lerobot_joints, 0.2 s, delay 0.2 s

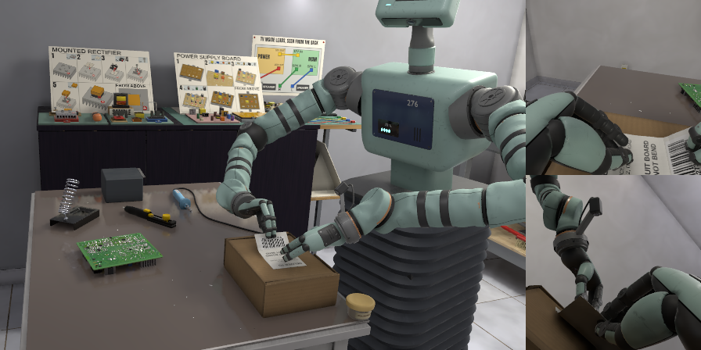R joints 55 42 -65 81 -2 37 40, 533 6 100, 22 79 -57, 14 55 82, 0, tips 13 34 104, 18 42 105, 4 43 105. L joints 61 58 -74 111 17 -44 149, 548 82 93, 19 -74 -65, -97 -26 0, 3, tips 13 -32 105, 17 -48 106, 4 -47 106. Torso joints 189. Base. Camera 1190 764 513, -61 -74 -27, -78 62 7
{"right_j1.pos": 55.1, "right_j2.pos": 41.7, "right_j3.pos": -65.1, "right_j4.pos": 81.0, "right_j5.pos": -2.2, "right_j6.pos": 36.8, "right_j7.pos": 40.0, "right_grip.pos": 0, "right_thumb_x.pos": 13.0, "right_thumb_y.pos": 33.5, "right_thumb_z.pos": 103.6, "right_index_x.pos": 17.7, "right_index_y.pos": 41.7, "right_index_z.pos": 104.9, "right_middle_x.pos": 4.1, "right_middle_y.pos": 42.6, "right_middle_z.pos": 105.1, "left_j1.pos": 61.1, "left_j2.pos": 58.1, "left_j3.pos": -73.8, "left_j4.pos": 111.4, "left_j5.pos": 17.2, "left_j6.pos": -44.0, "left_j7.pos": 149.4, "left_grip.pos": 4, "left_thumb_x.pos": 13.0, "left_thumb_y.pos": -31.8, "left_thumb_z.pos": 104.8, "left_index_x.pos": 17.3, "left_index_y.pos": -47.5, "left_index_z.pos": 105.8, "left_middle_x.pos": 3.6, "left_middle_y.pos": -47.0, "left_middle_z.pos": 105.5, "t1.pos": 189.1, "forward.pos": 0.0, "left.pos": 0.0, "turn_left.pos": 0.0}

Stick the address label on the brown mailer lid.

{"right_j1.pos": 55.2, "right_j2.pos": 41.6, "right_j3.pos": -65.3, "right_j4.pos": 80.7, "right_j5.pos": -2.3, "right_j6.pos": 36.8, "right_j7.pos": 40.0, "right_grip.pos": 0, "right_thumb_x.pos": 13.0, "right_thumb_y.pos": 32.5, "right_thumb_z.pos": 103.6, "right_index_x.pos": 17.5, "right_index_y.pos": 42.7, "right_index_z.pos": 104.8, "right_middle_x.pos": 4.1, "right_middle_y.pos": 43.6, "right_middle_z.pos": 105.1, "left_j1.pos": 59.6, "left_j2.pos": 56.9, "left_j3.pos": -73.5, "left_j4.pos": 109.8, "left_j5.pos": 15.4, "left_j6.pos": -43.2, "left_j7.pos": 149.2, "left_grip.pos": 4, "left_thumb_x.pos": 13.0, "left_thumb_y.pos": -31.1, "left_thumb_z.pos": 104.8, "left_index_x.pos": 17.3, "left_index_y.pos": -47.5, "left_index_z.pos": 105.8, "left_middle_x.pos": 3.5, "left_middle_y.pos": -47.8, "left_middle_z.pos": 105.5, "t1.pos": 189.1, "forward.pos": 0.0, "left.pos": 0.0, "turn_left.pos": 0.0}
